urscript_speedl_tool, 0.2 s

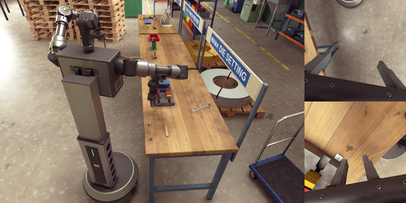R 23 1080 1310, 0 100 0, -57 0 -82, 35. L -482 716 1716, 0 100 0, -97 0 24, 110. Base. Camera 1163, 1 62 78, 100 -1 0

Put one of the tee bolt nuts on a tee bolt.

speedl(in_tool([0.102, 0.263, 0.067, 0.01, 0.00, -1.08]), a=5) # right
rq_move(173) # right
speedl(in_tool([0.000, 0.000, 0.000, 0.00, 0.00, 0.00]), a=5) # left
rq_move(0) # left
set_base([0.000, 0.000, 0.00])
